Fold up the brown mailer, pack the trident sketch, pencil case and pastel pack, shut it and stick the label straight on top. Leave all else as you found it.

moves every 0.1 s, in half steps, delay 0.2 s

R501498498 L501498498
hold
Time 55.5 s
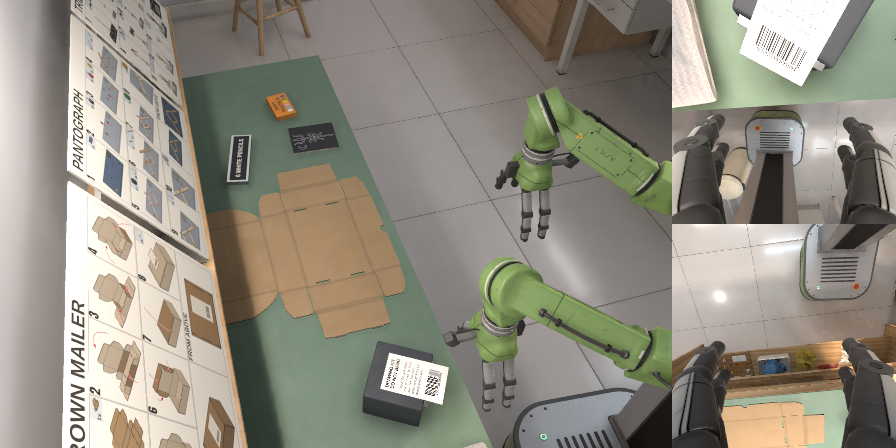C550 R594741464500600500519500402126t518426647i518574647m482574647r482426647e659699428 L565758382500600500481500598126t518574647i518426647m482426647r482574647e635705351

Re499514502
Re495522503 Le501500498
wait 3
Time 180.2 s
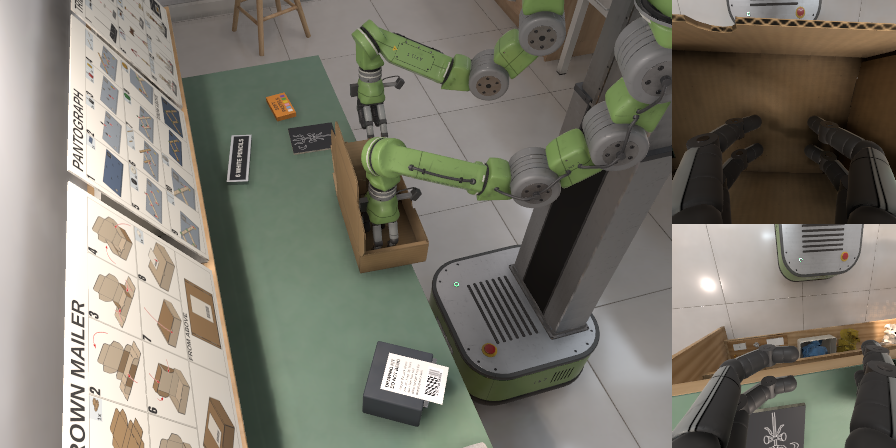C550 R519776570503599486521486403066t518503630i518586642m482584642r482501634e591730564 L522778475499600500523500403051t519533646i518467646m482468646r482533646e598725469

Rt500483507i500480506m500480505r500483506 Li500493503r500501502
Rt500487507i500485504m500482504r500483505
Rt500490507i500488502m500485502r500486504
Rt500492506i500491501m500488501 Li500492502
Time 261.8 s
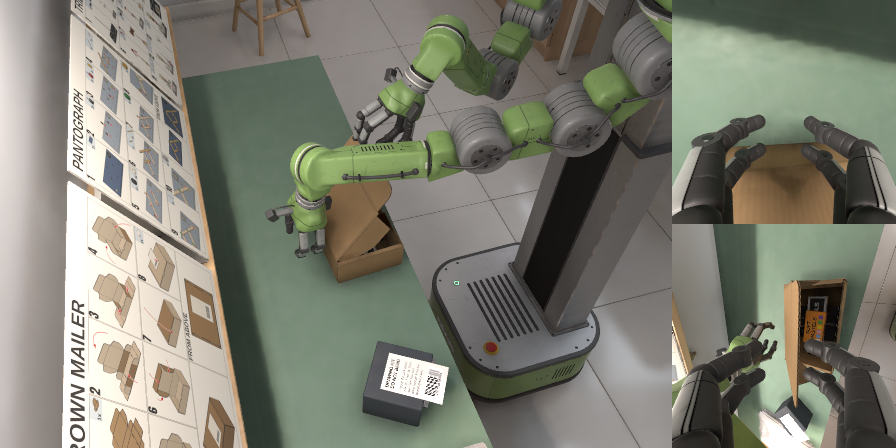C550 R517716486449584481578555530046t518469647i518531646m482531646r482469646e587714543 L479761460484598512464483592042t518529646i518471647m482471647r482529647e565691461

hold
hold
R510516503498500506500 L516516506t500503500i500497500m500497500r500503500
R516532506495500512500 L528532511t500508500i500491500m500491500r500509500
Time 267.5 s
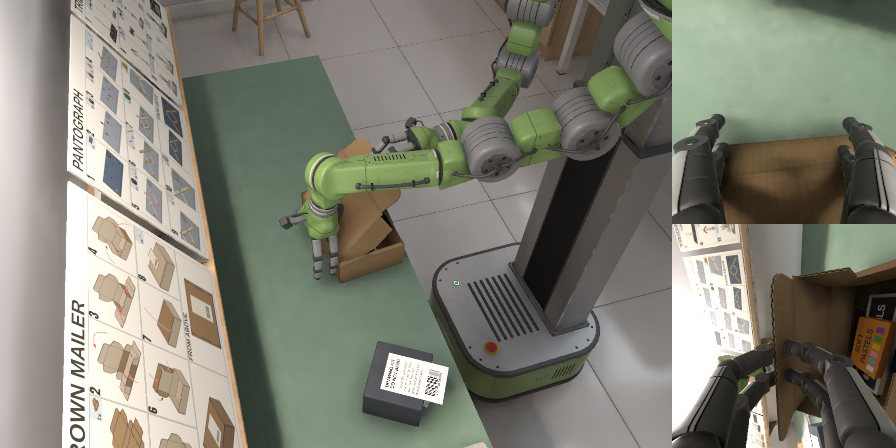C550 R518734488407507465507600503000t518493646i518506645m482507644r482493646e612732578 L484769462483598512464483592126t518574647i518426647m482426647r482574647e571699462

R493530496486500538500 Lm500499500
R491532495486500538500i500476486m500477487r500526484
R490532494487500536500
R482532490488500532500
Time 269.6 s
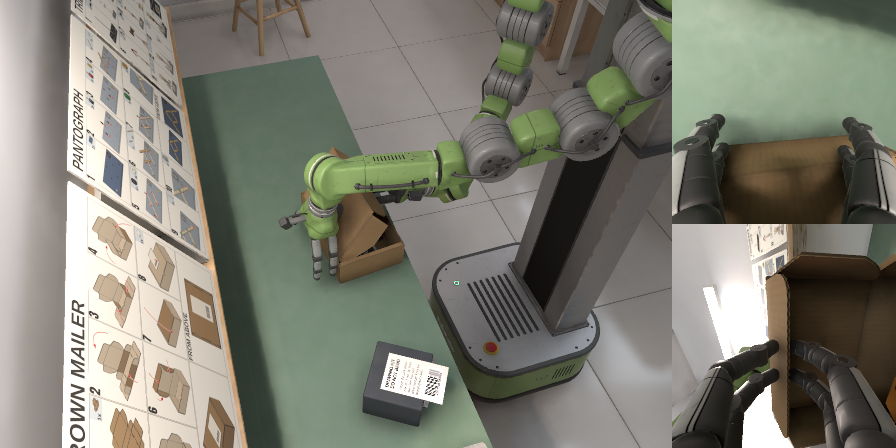C550 R512743485413462467465593487016t519483647i518515647m482514646r482482646e606736565 L484770462484598512464483592126t518574647i518426647m482426647r482574647e571699463

Rt500481498r500480498
Rm500507500r500487498
Rt500501501i500495499m500495499r500499500
Rt500518500i500477494m500476494r500524498
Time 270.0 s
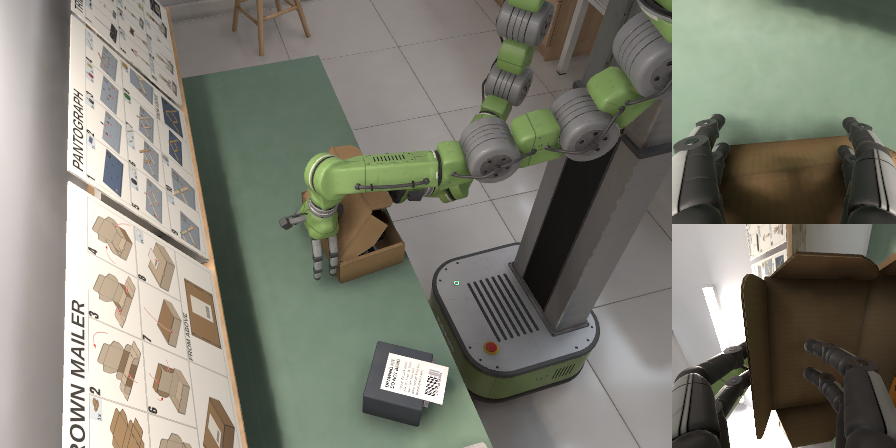C550 R512743485413463467465593487062t519456645i518534647m482534647r482456645e605736565 L485770462484598512464483592126t518574647i518426647m482426647r482574646e571699463

Rt500532496i500461486m500461485r500544491
Rt500536490i500459479m500459479r500549483
R512492505504500493500t500517495i500482492m500482492r500528491
R531478513508500478500t500509499i500493501m500493502r500518496
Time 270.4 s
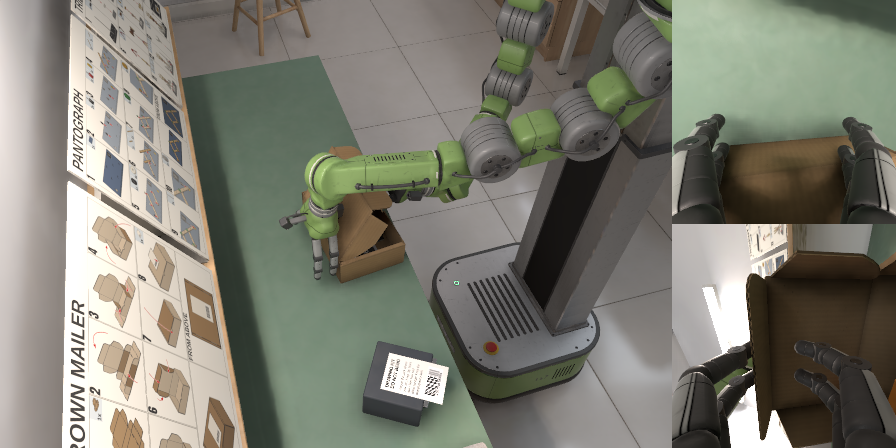C550 R512742485413462467465593487011t519479643i518505638m482505638r482479642e605736565 L485770462484598512464483592126t518574647i518426647m482426647r482574646e571699463

R543470518512500468500t500502502i500501505m500502506r500508500
R545470518514500465500t500498502i500505505m500505505r500503500
R541472517514500465500t500495502i500507504m500507504r500499501
R538476514514500465500t500497501i500505503m500505503
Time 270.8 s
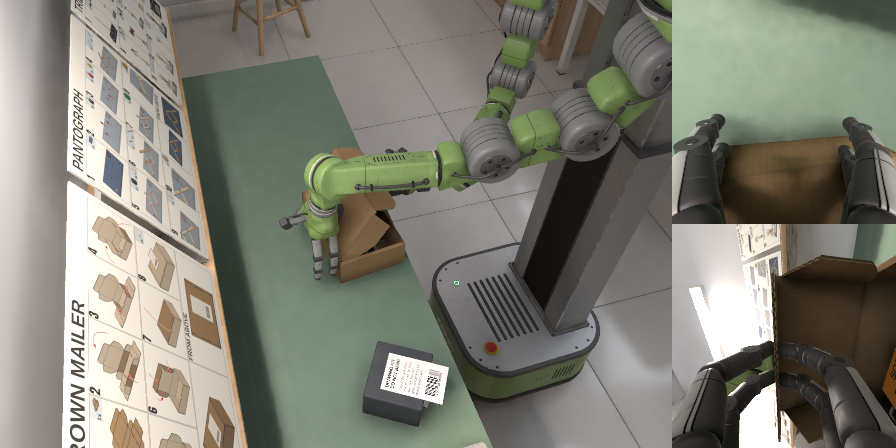C550 R517738487409478465480598492001t519485643i518501640m482501640r482486643e611734576 L485770462484598512464483592126t518574647i518426647m482426647r482575646e571699463

R538476511514500465500t500494503i500519505m500520505r500490504 Lr500499500
R538478511514500465500t500490502i500523504m500523504r500486503
R529474509516500463500t500485501i500524502m500524502r500483501
R512466505514500462500i500516500m500516500r500487500
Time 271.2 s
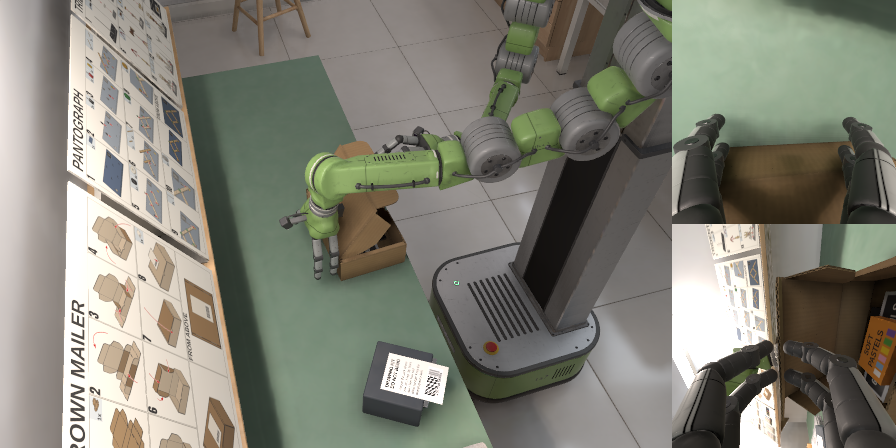C550 R526734490407509465508600503027t519476647i518519646m482520646r482477646e613731584 L485770462484598512464483592126t518574647i518426647m482426647r482574647e571699463

R497458497514500462500i500509500
R488454492516500463500
R484454491516500463500t500499500m500501500
R482454490516500463500
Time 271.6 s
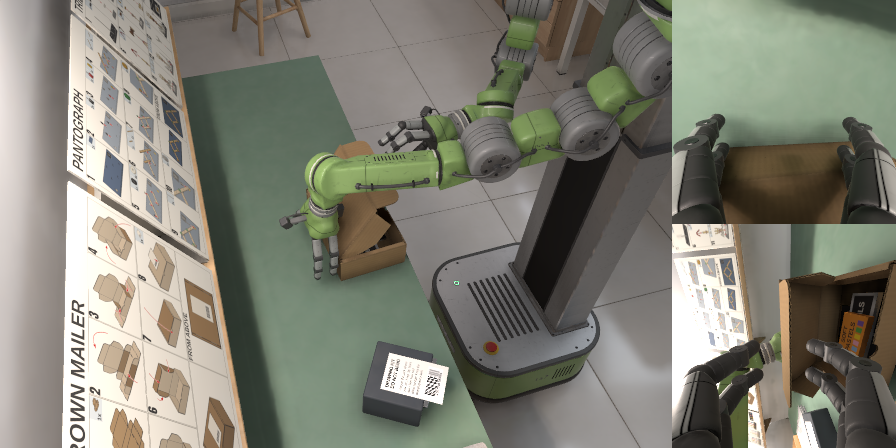C550 R527728491412533467531594511053t519465646i518535646m482535646r482465646e611730577 L485770462484598512464483592126t518574647i518426647m482426647r482573646e571699463

R479464490516500463500
R477478490516500463500
R472494489514500462500
R471504488514500462500
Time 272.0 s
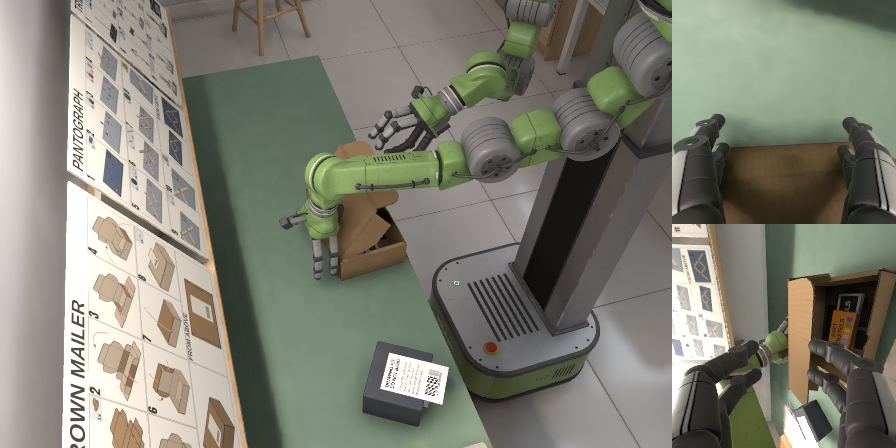C550 R523721489424558471554582521055t519465646i518535646m482535646r482465646e602728559 L485770462484598512464483592126t518574647i518426647m482426647r482573646e571699463

R468510488514500462500
R468512488516500463500
R474516491514500465500
R482524493514500465500
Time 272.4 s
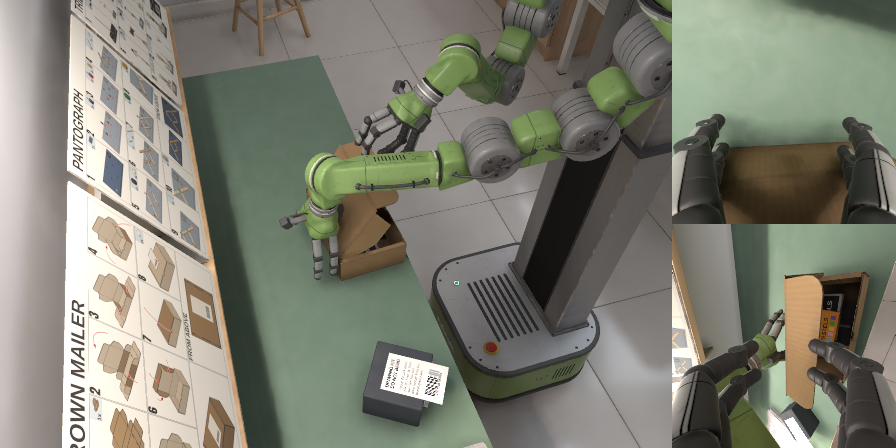C550 R516723486442578478573562528055t519465646i518535646m482535646r482465646e590720546 L485770462484598512464483592126t518574647i518426647m482426647r482573646e572699463

R496536499513500464500
R509548505513502464500
R519558508514500465500
R520558507513500466500
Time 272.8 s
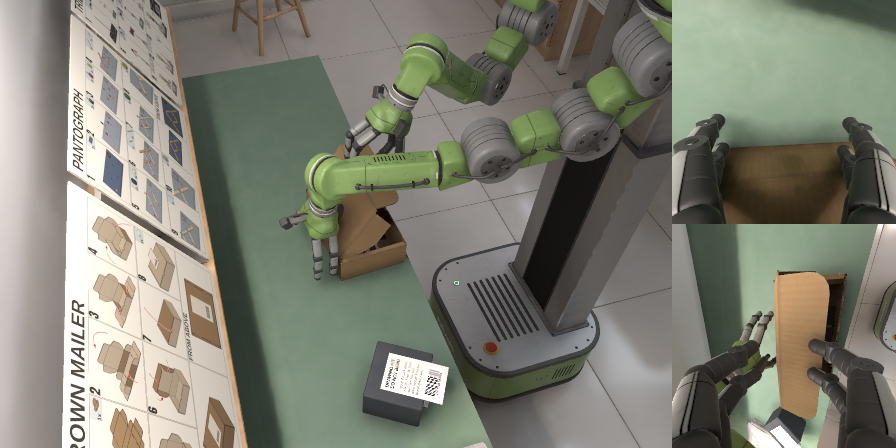C550 R514731486467594487587535533054t519465646i518535646m482535646r482465646e581714540 L485770462484598512464483592126t518574647i518426647m482426647r482573646e572699463

R518556507512500471500
R515554507509500474500
R513550506505500488500r500501500
R506540505497500510500i500497500
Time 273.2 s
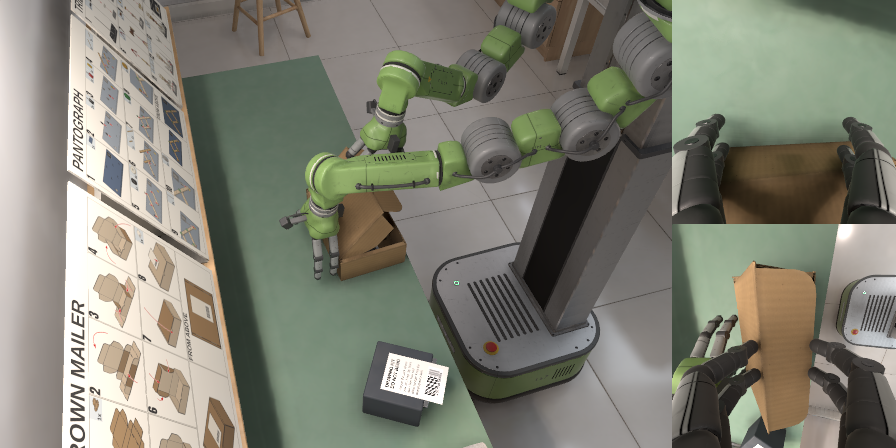C550 R518741487486599495592515535057t519464646i518537647m482536647r482464646e578711538 L485770462484598512464483592126t518574647i518426647m482426647r482573646e572699463

R499534502489500528500i500494500m500495500
R491528498486500535500t500502501i500492500m500493500r500503501
R485528493487500531500m500492500
R479534490490500521500i500491499m500491499r500503500
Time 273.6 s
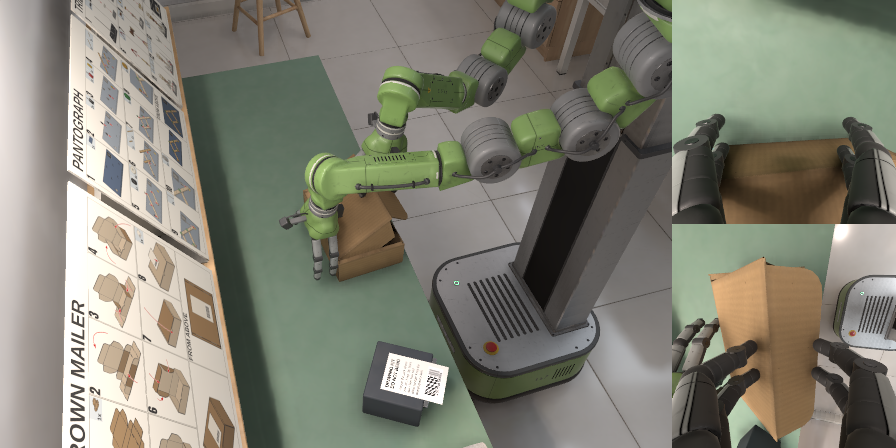C550 R518749487474596491590528535060t519464646i518540647m482540647r482463646e584720543 L485770462484598512465483592126t518574647i518426647m482426646r482573646e571699463

R484538494493500515500t500503500i500491499m500491499r500503500
R496538499494500516500m500492499
R506530502495500515500i500493499
R507516501
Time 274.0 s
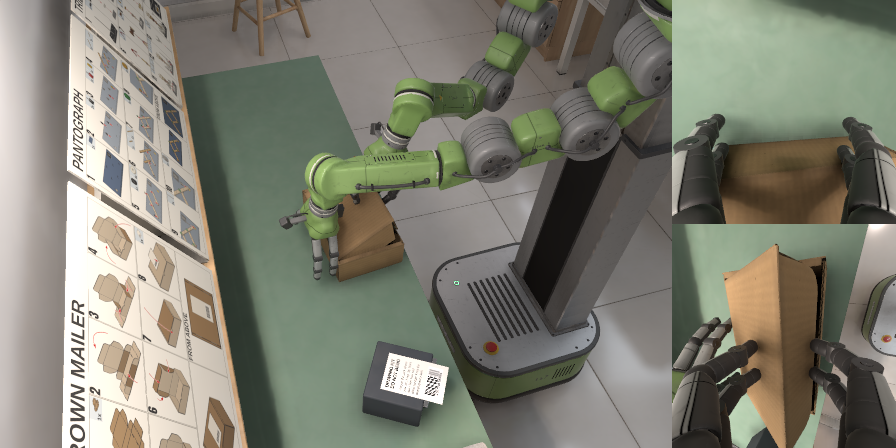C550 R515756486462591486585541533055t519464647i518535647m482536647r482465647e589726547 L485770462484598512465482592126t518574647i518426647m482426646r482573646e571699463

R503504500m500494499 Lm500501501r500501500
Rt499502499
Ri500496499r500503500
R500504500501500493500
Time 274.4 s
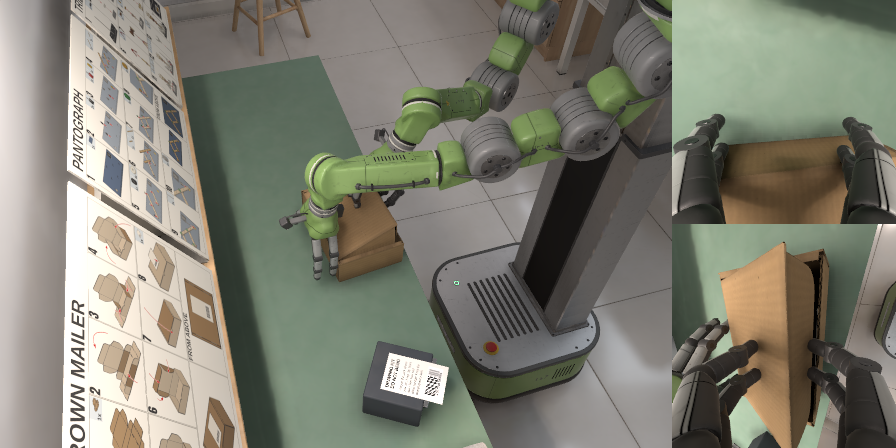C550 R516757486459590485584544533054t518464647i518534647m482535647r482464647e591727549 L485770462484598512465483592126t518574647i518426647m482425646r482574647e571699463

R498504499506500481500t500503500 Lm500502501
R497506497511500472500i500497499
R498506499513500469500
R506508502513500469500i500498499m500496499 Lm500503501
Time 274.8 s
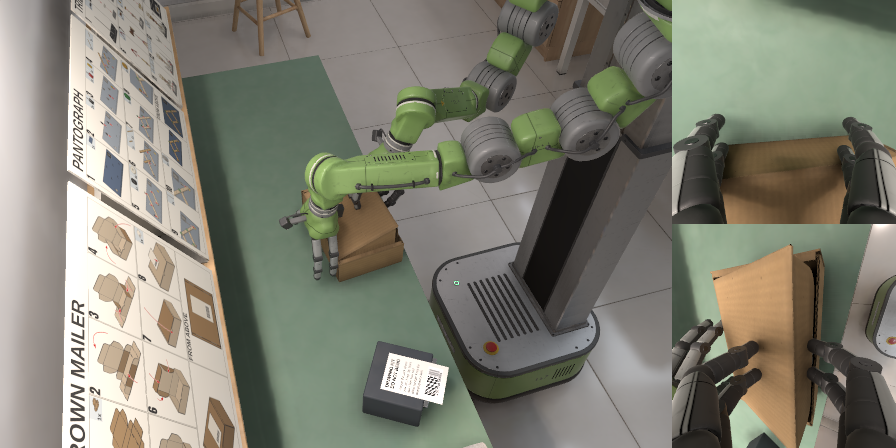C550 R516758486469594488588534534052t518466646i518534646m482534647r482465646e587725545 L485770462484598512465483592126t518574647i518426647m482425647r482574647e571699463

R518510507512500468500i500498500
R529512512510500469500t500499500i500500501
R534510513510500477500i500502501m500501500 Lm500501500
R534510513508500481500t500498500i500503501m500504501
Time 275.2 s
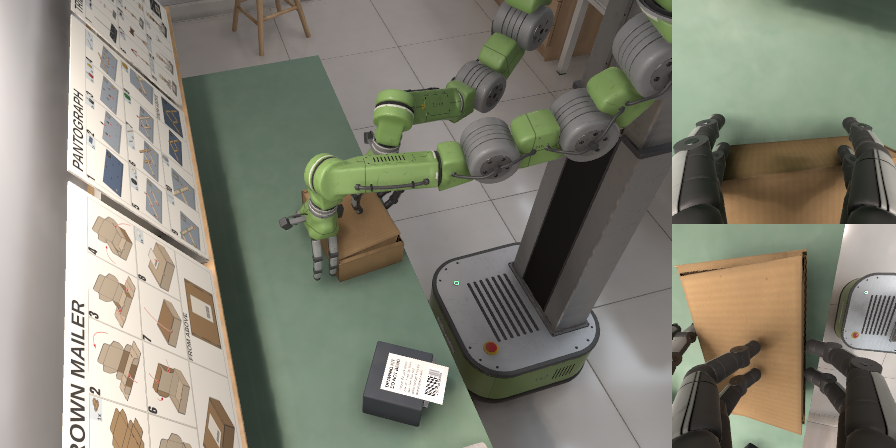C550 R519760487489599496593511536050t518467646i518532646m482531646r482464647e580720541 L485770462484598512464483592126t518574647i518426647m482427647r482574647e571699463

R532510512507500482500
R523508510505500488500 Lm500499500
R512504505502500494500 Lm500499499
Rm500501500 Lm500499499
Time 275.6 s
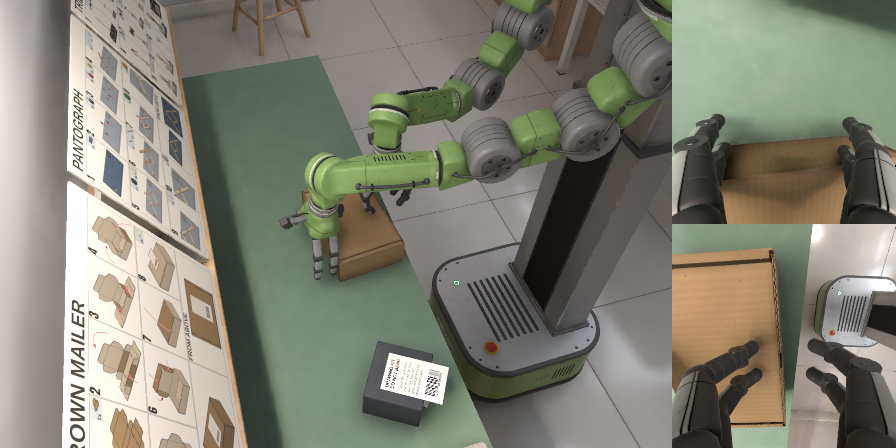C550 R525762490501600500593499536054t518465646i518535647m482535647r482465647e580719540 L485770462484598512464483592126t518574647i518426647m482427647r482574647e572699463

hold
Lm500498500
R502490501t500505500i500495500m500494500r500506500 L498480499t500495500i500506500m500506500r500494500
R502470501t500511500m500489500r500510500 L493450496t500489500i500511500m500512500r500489500
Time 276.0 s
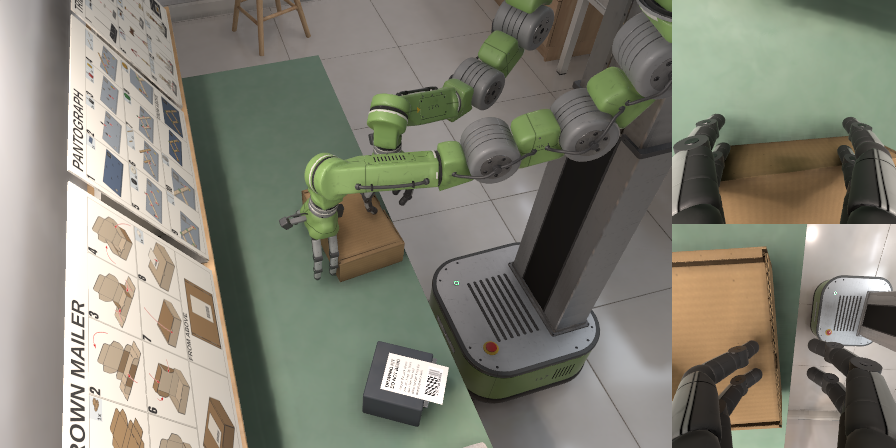C550 R525762490502600500593498536054t518465646i518535647m482535647r482465647e580718540 L485770462484598512464483592126t518574647i518426647m482426646r482574647e572699463

R498454506499500504500t500505500i500494500m500495500r500505500 L492428491500496500500t500489500i500511500m500511500r500489500
R494454516t500505500i500494500m500495500r500505500 L503428484500490500500t500491500i500511500m500511500r500489500
R484464531498500506500i500494500m500497500 L521444476500480500500t500494500i500511500m500511500r500489500
R475474545498500506500t500509498i500488497m500488497r500512497 L537462466500468503500t500495500i500511500m500511500r500489500
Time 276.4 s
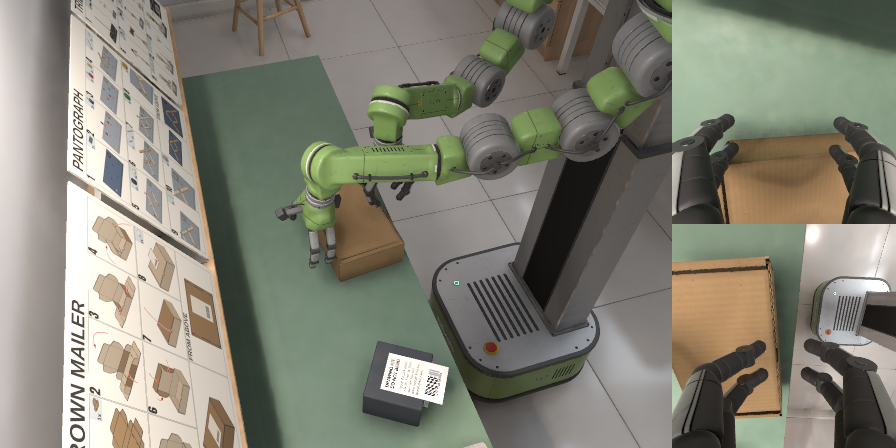C550 R525755491500600500593500536040t518473647i518529647m482528647r482473647e580716541 L483758460483598512461482591106t518561647i518439647m482440647r482561647e571696462

R470482553499500507500t500501500i500498500m500498500r500501500 L548476462500462503500t500495500i500511500m500511500r500489500
R469484555499500507500i500501500 L551480462502460501500t500493500i500511500m500511500r500489500
R470486553498500506500 L548482462500460500500t500492500i500511500m500511500r500489500
R469486552498500506500 L548482462500460500500t500491500i500511500m500511500r500489500
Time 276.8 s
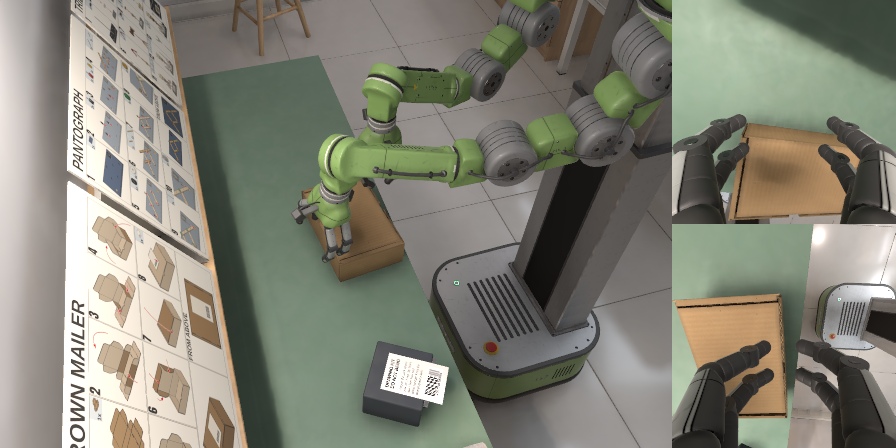C550 R519751501495600498593505536030t518477646i518523646m482522646r482477646e580715545 L492752453478597508441481578085t518553647i518453647m482454647r482547647e581701461

R469488552499500507500m500501500 L548482462500462500500t500491500i500512500m500512500r500488500
R469486552499500507500 L548482462502462501500t500491500i500512500m500512500r500488500
R470486553499500507500 L548482462502462501500t500492500i500512500m500511500r500488500
R470486553499500507500 L548482462500462500500t500490500i500506500m500506500r500494500
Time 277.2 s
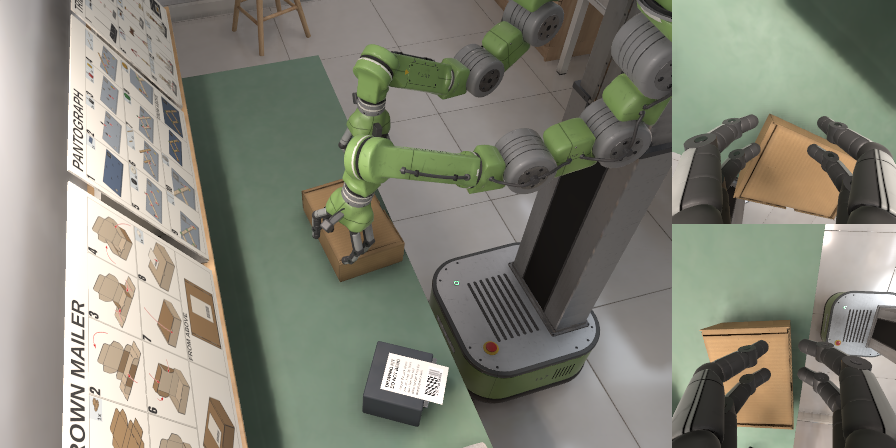C550 R511748513491599496593510536033t518476646i518524646m482524647r482476647e580715549 L502748444475597501420479557056t518540647i518469647m482470647r482531647e590704460

R470486553498500506500 L547482461500462500500t500488500i500505500m500504500r500495500
R470486553498500506500 L547482461499460502500i500502499r500498499
R470486553499500507500 L548482462499460502500t500492497i500515496m500514496r500486496
R470486553499500507500 L548482462500462500500t500497500i500501500m500501500r500499500
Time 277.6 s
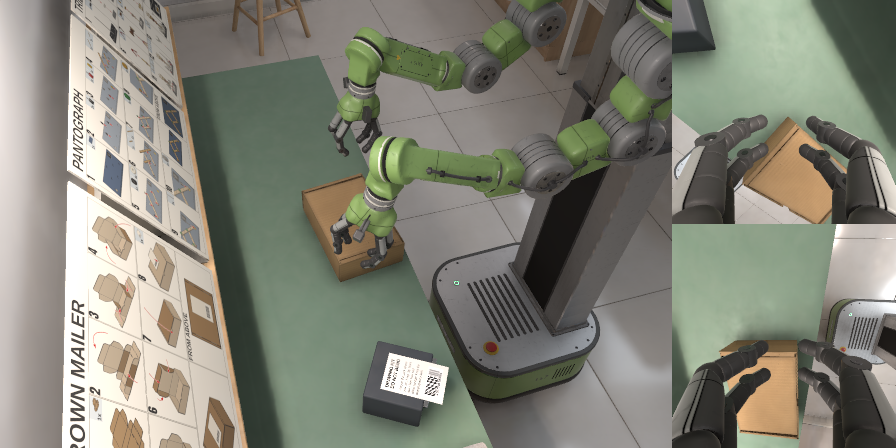C550 R505746523487599495592514536033t518476646i518524646m482524647r482476647e579715553 L510744437475597496409478536038t518529647i518475647m482475647r482525647e597707459

R478488541 L539484470500470500500t500492498i500508498m500508497r500492498
R489494522500500503500 L521492484500484500500t500499501i500494502m500494502r500506502
R498498506 Li500495501m500495501r500505501
hold
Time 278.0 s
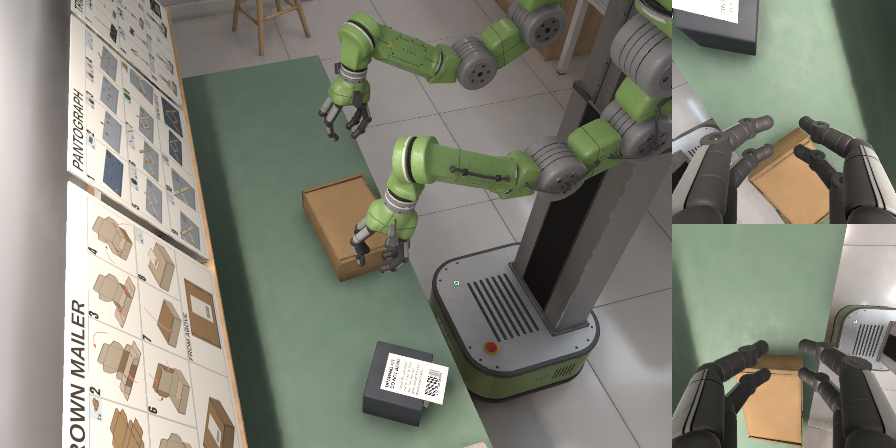C550 R500744531484599494592517535033t518476646i518524646m482524647r482476647e577714555 L518741431475596491404477517025t518522646i518481645m482481645r482519645e602708459

L500498500
hold
hold
L502498501
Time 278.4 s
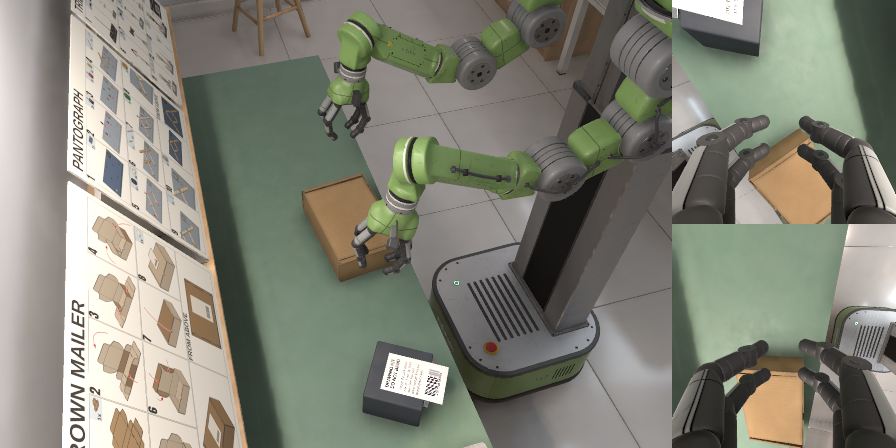C550 R500744531484599494592517536033t518476646i518524646m482524647r482476647e577714555 L518741431475596490404477517032t518524647i518476646m482476646r482524646e602708459

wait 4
L501500496497500500500
L501504490494500500500
L500508484490498502500
L498512477487498502500
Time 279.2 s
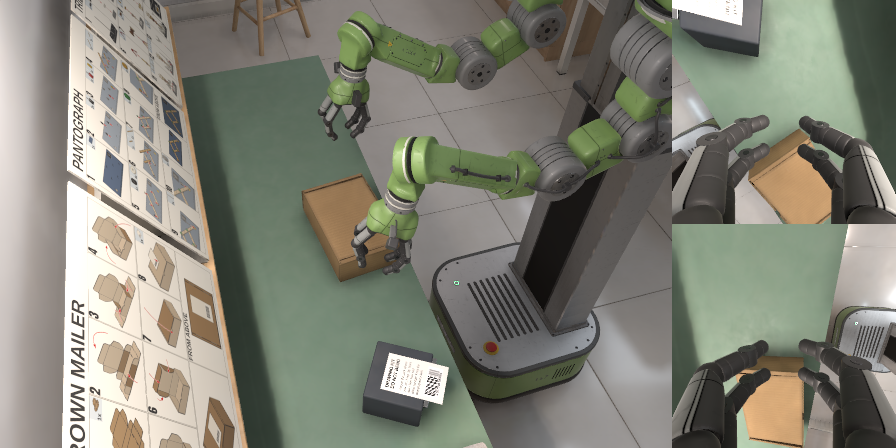C550 R500744531484599494592517536033t518476646i518524646m482524647r482476647e577714555 L517742430475596489404477517032t518524647i518476646m482476646r482524646e602708459

L498514469482500503500
L498514462476500503500
L497516458473500504500
L495514454469500505500
